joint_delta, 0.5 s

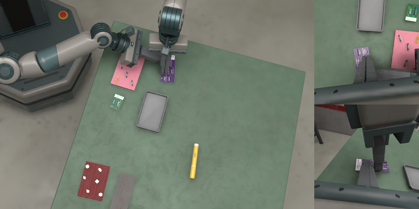R joints 57 -18 -78 81 -160 52 38, 546 453 821, 44 77 -47, 87 -49 0, 0. L joints 43 62 -29 110 -107 98 10, 579 438 823, 24 -10 -97, -40 -92 -1, 1. Torso joints 571. Camera 1167 61 2394, -28 18 -94, 37 93 7

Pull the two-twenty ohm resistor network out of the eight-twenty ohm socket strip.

R500497497490507501497500 L501501500499502501499512
